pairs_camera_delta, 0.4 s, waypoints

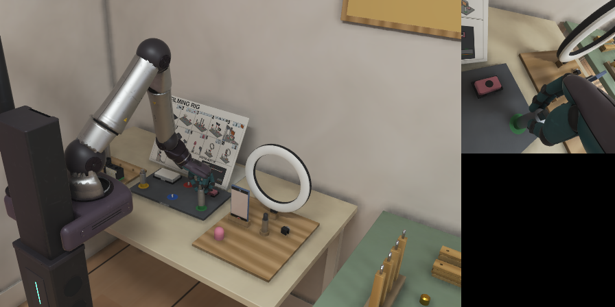R -108 128 1756, -2 88 48, 100 0 3, 13, tips 15 32 124, 23 56 124, 8 65 127, -10 43 56, -22 42 51. Base. Camera 1781, 2 -88 -47

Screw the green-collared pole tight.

position x=+0 y=+2 z=-3 rotation rx=-0.4 ry=+0.7 rz=+0.6 grip=-13 thumb thumb_x=+4 thumb_y=+25 thumb_z=-9 index index_x=-2 index_y=-7 index_z=-3 middle middle_x=-2 middle_y=-18 middle_z=-8 ring ring_x=+0 ring_y=+0 ring_z=+0 little little_x=+1 little_y=-1 little_z=+1 | base forward=+0 left=+0 turn_left=+0.0
